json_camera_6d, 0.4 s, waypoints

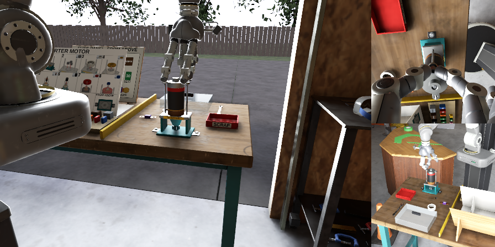R 6 -159 807, -2 94 34, -35 31 -88, 5, tips 0 -15 175, 30 114 166, 0 13 177, -30 114 166. Base. Camera 329, 1 -94 -34
{"arm": {"position": [0.006, -0.159, 0.807], "rotation": [0.937, 0.133, -0.324, -0.350, 0.309, -0.884], "gripper": 0.005, "thumb": [0.000, -0.015, 0.175], "index": [0.030, 0.114, 0.166], "middle": [0.000, 0.013, 0.177], "ring": [-0.030, 0.114, 0.166]}, "base": [0.000, 0.000, 0.000]}

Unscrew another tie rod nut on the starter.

{"arm": {"position": [0.008, -0.159, 0.807], "rotation": [0.902, -0.135, 0.410, 0.431, 0.310, -0.847], "gripper": 0.000, "thumb": [0.000, -0.007, 0.172], "index": [0.030, 0.101, 0.174], "middle": [0.000, 0.001, 0.172], "ring": [-0.030, 0.101, 0.174]}, "base": [0.000, 0.000, 0.000]}
